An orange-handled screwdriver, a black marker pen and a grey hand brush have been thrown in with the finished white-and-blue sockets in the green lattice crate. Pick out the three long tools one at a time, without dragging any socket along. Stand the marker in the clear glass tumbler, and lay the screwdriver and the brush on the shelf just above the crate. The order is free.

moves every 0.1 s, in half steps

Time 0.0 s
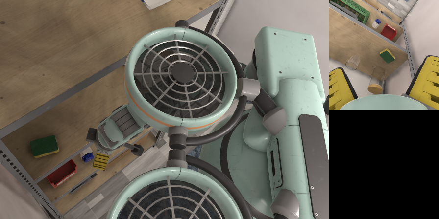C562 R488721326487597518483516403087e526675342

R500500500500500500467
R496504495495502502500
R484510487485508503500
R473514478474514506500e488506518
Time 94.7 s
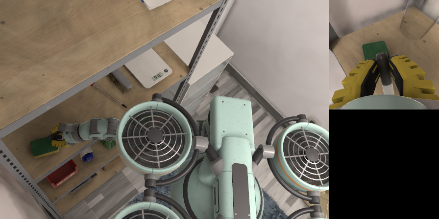C562 R442785356417556502487477596017e518782355

R467460601488520521500
R472448596489520524500
R475440596490520526500
R479434589491520529500
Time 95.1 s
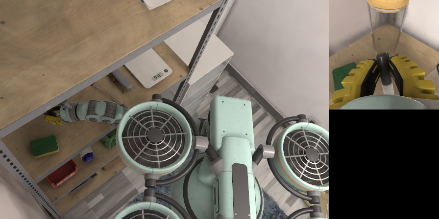C562 R436775376410543511504484599017e516779368

R483438589492518532500
R487436586494516536500
R492442585496516537500
R497448580498516538500
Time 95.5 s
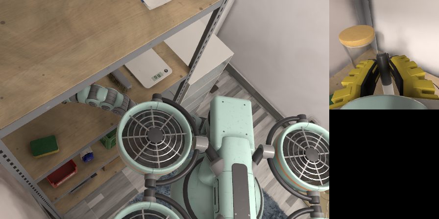C562 R434763393405523520519491598017e516777377

R500458578498514538500
R504466571499512536500
R507474566501510532500
R508482548502508526500
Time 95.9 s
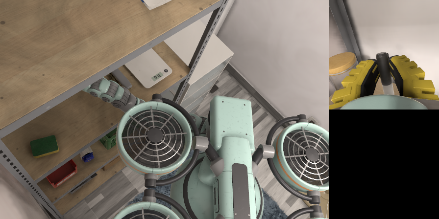C562 R434756408404500528528498596017e517780384

R507490533501506519500
R504496518499504511500
R502498508500502504500
hold
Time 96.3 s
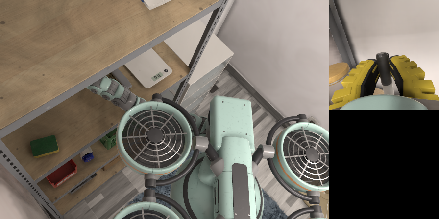C562 R435754413405491531531500595017e518782386

hold
hold
R500512500
R500526500
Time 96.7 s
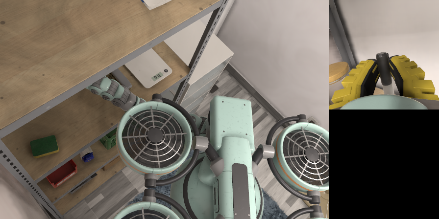C562 R435755413405491531531500595017e518783386

R500544500
R500550500
R500556500
R497558501
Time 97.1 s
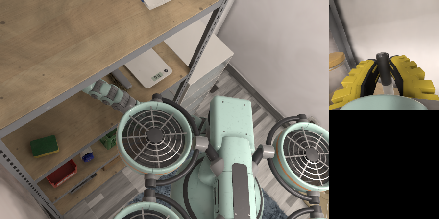C562 R435766413405491531531500595017e519790385

R497558501
R498550499
R500536500
R500526500
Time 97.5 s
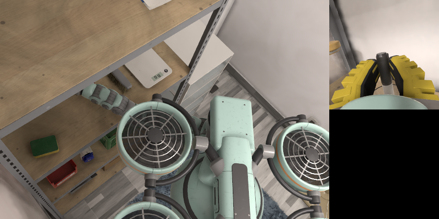C562 R435775413405491531531500595017e521796384

R500516500
hold
hold
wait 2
R500504500
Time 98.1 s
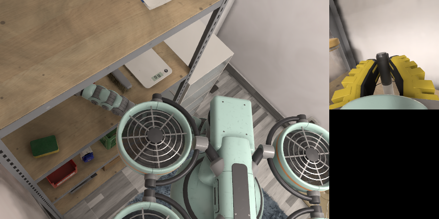C562 R435776413405491531531500595017e521797384

R499510502
R499514502
R500512500
R501510498
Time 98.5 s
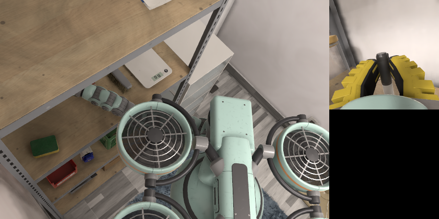C562 R435779413405491531531500595017e521798384

R501512498
R500512500
R500500500
hold
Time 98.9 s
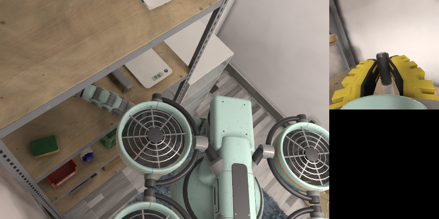C562 R435779413405491531531500595017e521799384

hold
hold
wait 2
R500500500500500500533
hold
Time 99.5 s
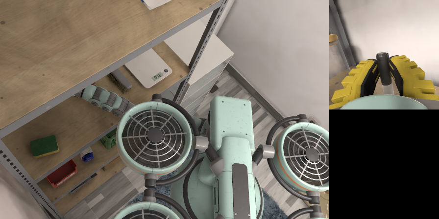C562 R435779413405491531531500595017e521799384

hold
hold
hold
hold
